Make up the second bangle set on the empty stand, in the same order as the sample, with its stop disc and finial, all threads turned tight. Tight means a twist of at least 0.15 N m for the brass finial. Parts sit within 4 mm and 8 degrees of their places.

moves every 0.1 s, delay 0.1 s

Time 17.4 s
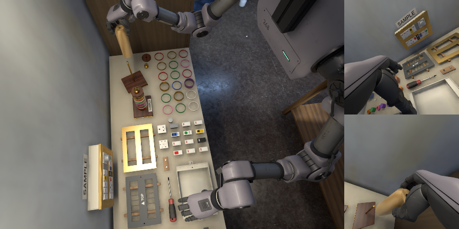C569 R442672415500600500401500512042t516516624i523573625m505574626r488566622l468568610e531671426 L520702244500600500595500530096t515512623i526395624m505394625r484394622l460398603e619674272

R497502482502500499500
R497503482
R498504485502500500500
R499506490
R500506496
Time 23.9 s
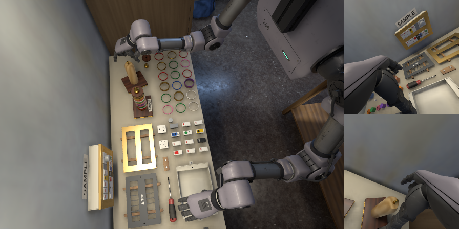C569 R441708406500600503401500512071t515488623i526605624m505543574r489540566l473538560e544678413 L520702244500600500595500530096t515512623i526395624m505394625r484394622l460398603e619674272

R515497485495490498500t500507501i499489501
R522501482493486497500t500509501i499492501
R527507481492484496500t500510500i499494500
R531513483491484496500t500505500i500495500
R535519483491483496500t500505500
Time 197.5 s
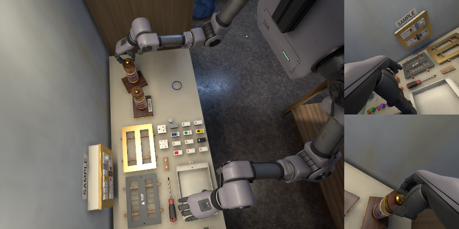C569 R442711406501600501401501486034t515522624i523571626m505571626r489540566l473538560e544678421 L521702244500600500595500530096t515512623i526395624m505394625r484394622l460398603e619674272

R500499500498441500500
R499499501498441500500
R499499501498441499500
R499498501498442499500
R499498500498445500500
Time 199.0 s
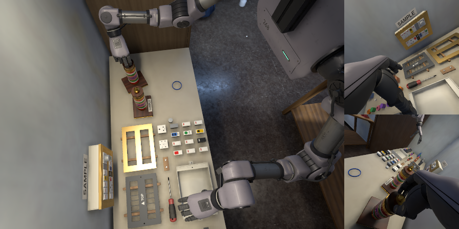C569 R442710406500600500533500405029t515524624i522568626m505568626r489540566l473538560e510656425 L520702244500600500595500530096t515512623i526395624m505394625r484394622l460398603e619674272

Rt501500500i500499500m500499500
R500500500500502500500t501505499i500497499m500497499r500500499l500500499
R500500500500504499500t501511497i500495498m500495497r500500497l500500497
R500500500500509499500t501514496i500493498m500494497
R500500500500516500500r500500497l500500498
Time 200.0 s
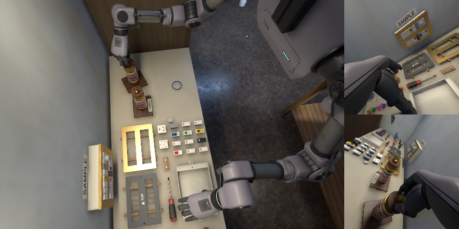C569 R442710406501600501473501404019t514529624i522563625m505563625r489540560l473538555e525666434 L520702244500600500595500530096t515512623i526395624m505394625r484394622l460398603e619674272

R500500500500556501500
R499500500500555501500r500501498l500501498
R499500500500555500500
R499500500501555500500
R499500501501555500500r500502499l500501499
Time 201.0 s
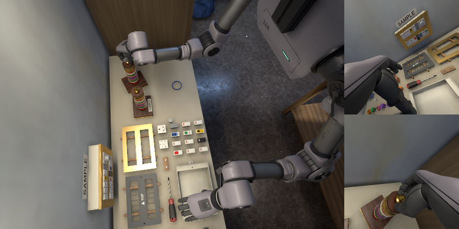C569 R441710406500600499420501561019t515529624i522564625m505563625r488543556l472540551e539676402 L520702244500600500595500530096t515512623i526395624m505394625r484394622l460398603e619674272

R500500501501556499500
R500500501500556499500
R500500501500556500500
R500500501500549500500
R501500500500542499500
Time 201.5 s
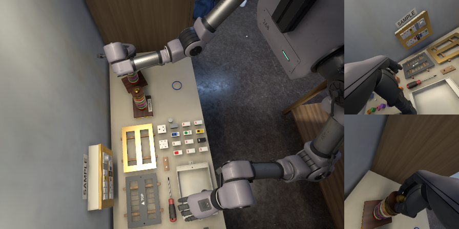C569 R441711406499600500522501598019t514529624i522563625m505563625r488543556l472540551e517660392 L520702244500600500595500530096t515512623i526395624m505394625r484394622l460398603e619674272

R501500500500533499500
R501500500500521500500
R501499500500510500500
hold
hold
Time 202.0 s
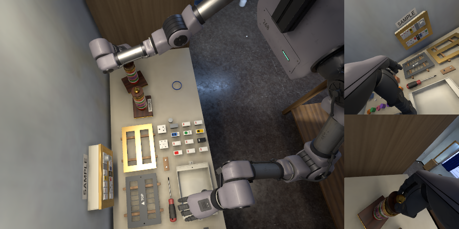C569 R441710406500600501567500574019t514529624i522563625m505563625r488543556l472540551e503646392 L520702244500600500595500530096t515512623i526395624m505394625r484394622l460398603e620674272

R500500500499499500500t501510497i500495498m500496498
R500500500499497500500t500503499i500498499m500499499
R500500500500489500500t500499500i500501500m500501500
R500500500500479500500
R500500500500464500500i500501500m500501500
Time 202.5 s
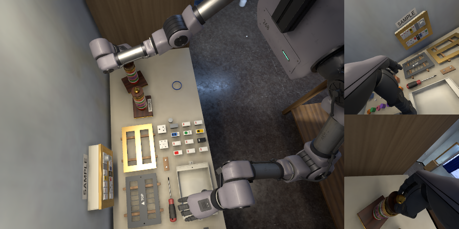C569 R441710406500600500562500579021t515527624i522564625m505563625r488543556l472540551e505648392 L520702244500600500595500530096t515512623i526395624m505394625r484394622l460398603e619674272

R500500499500451501500t500499500i500501500m500501500
R500501499500445501500t500497500i500503500m500503500
R500501500500441500500t500495500i500505500m500507500r500499503l500499502
R500500500500440500500t500497500m500506500r500499505l501498505
R501500500500441501500i500503500m500503500r500499505l501498506
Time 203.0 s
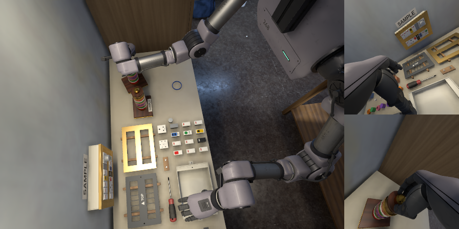C569 R441711406501600499480501598029t515524624i522568625m505568625r488543556l472540551e526668394 L520702244500600500595500530096t515512623i526395624m505394625r484394622l460398603e619674272

R501500500500441501500r500499505l500499505
R500500500500441501500r500499504l500500503
R500500500499441501500r500498504l500500502
R500500500499441501500
R500499500499441501500r500499502l500500501
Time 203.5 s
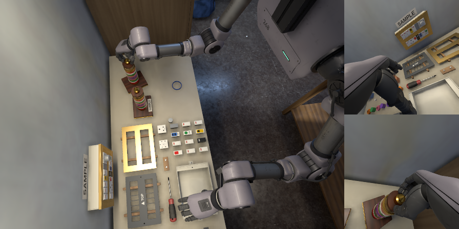C569 R441711406501600500408501539033t515523624i523571625m505571625r489541564l473538558e543678410 L520702244500600500595500530096t515512623i526395624m505394625r484394622l460398603e619674272

R500499500499442501500
R500499500498441500500
R499499501498442499500
R499499501498440500500
R499499501498442500500
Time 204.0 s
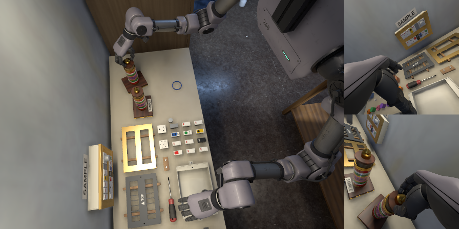C569 R442711406501600502430502428033t515523624i523571625m505571625r489540566l473538559e536672434 L521702244500600500595500530096t515512623i526395624m505394625r484394622l460398603e620674272

R500499501499442500500
R499498500499446499500
R500498499499457499500
R500498499499472499500
R501499500500485499500
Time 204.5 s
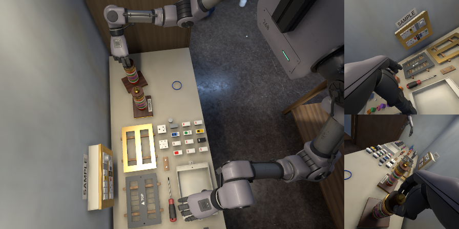C569 R441711406499600500520501402033t515523624i523571625m505571625r489540566l473538559e513659427 L520702244500600500595500530096t515512623i526395624m505394625r484394622l460398603e619674272

hold
hold
hold
Rt500503500i500498500m500496500
R500500500500501500500t500507500i499494500m500493500
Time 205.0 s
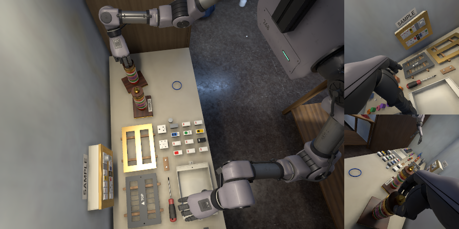C569 R442710406500600500533500406033t515523624i523571625m505571625r489540566l473538559e510656424 L520702244500600500595500530096t515512623i526395624m505394625r484394622l460398603e619674272

R500501500t500509500i499491500m500495500
R500501500500502500500t500504500i500496500m500495500
R500500500500503500500t500498500i500496500m500499500
R500500500500504500500t501504499i500499500m500498499
R500500500499509500500t501510497i500497499m500496498r500500498l500500498
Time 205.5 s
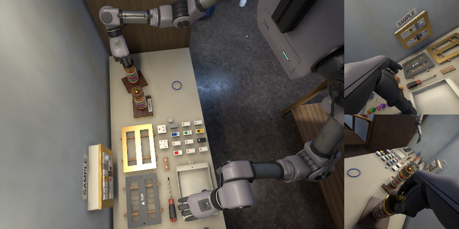C569 R442710406500600500530500405022t515527625i522564625m505565626r489540566l473538559e510656425 L520702244500600500595500530096t515512623i526395624m505394625r484394622l460398603e619674272

R500500500499516500500t502516496i500495498m500493497r500500497
R500500500500527500500i500494498r500500497l500500497
R499500499500537500500r500500497
R500500499500546500500t500509498i500496499m500495499r500500497l500500498
R500500500500553500500r500500497l500500498
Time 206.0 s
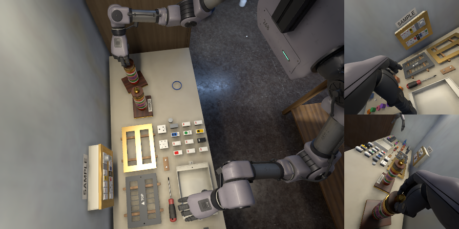C569 R442711406500600500492500400019t515530624i522563625m505564625r489540562l473538556e520663432 L520702244500600500595500530096t515512623i526395624m505394625r484394622l460398603e619674272

R499500500500555500500t500511497i500495499m500494498r500500497l500500498
R499500500500556500500t501513496i500494498m500493497r500501497l500501498
R499500500500555501500l500501498
R499500500500555501500r500501498l500501498
R499500500501557500500r500501498l500501498
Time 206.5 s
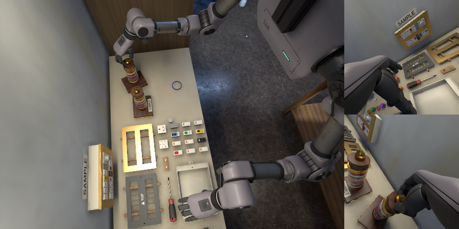C569 R442711406500600499412500453019t515530624i522563625m505564625r488541558l473539553e541675430 L521702244500600500595500530096t515512623i526395624m505394625r484394622l460398603e619674272

R499500501501557499500r500501499
R499500501501555499500
R499500501501556499500
R500500501502556499500
R500500501502555500500
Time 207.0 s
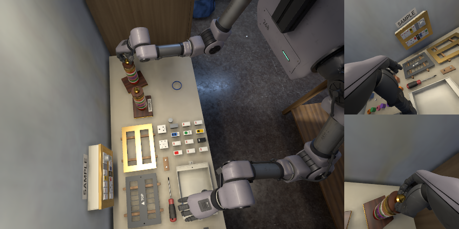C569 R441711406500600498415501552019t515530624i522563625m505564625r488542556l472540551e542677405 L520702244500600500595500530096t515512623i526395624m505394625r484394622l460398603e619674272

R500500501501557500500
R500500501500557500500
R500500501500555499500
R501500501500555499500
R501500501500550499500
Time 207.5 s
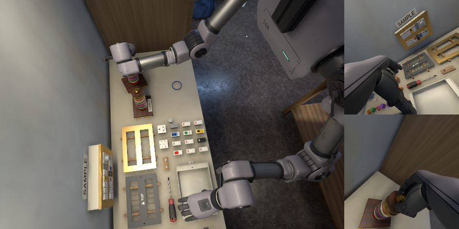C569 R441711406499600499500501600019t515530624i522563625m505564625r488542556l472540551e522665393 L520702244500600500595500530096t515512623i526395624m505394625r484394622l460398603e619674272

R501499501500543499500
R502499501500532500500
R501499501500522500500
R501499500500511499500
hold
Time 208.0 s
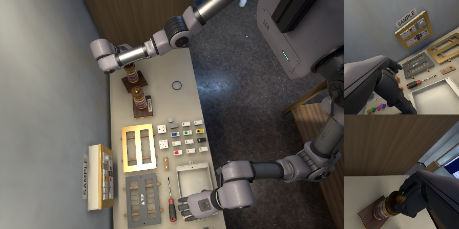C569 R441711406499600500563500578019t515530624i522563625m505564625r488542556l472540551e504647392 L520702244500600500595500530096t515512623i526395624m505394625r484394622l460398603e620674272

hold
hold
R500500500500498501500t500507498i500497499m500497499
R500500500500496501500t500501500i500499500m500499500
R500500500500489500500t500499500i500501500m500501500
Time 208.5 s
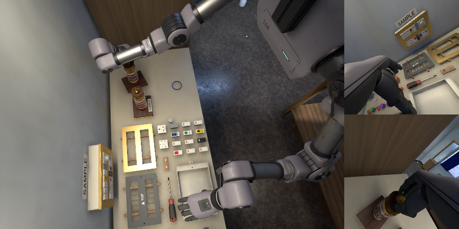C569 R441711406500600500567500574019t515529624i522563625m505564625r488542556l472540551e503645392 L520702244500600500595500530096t515512623i526395624m505394625r484394622l460398603e619674272

R500500500500479500500i500501500
R500501500500463500500i500501500m500501500
R501501499499451500500t499500500i500501500m500502500
R501501499500444500500t499496500i500504500m500505500
R501501500500442501500i500504500m500504500
